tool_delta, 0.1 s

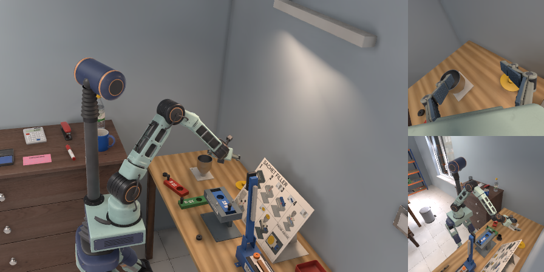R 217 1140 1873, 18 59 79, 97 0 -23, 125. Base. Camera 2099, 4 48 88, 100 -9 0

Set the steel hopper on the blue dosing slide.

R500479514524501483500 B500500500
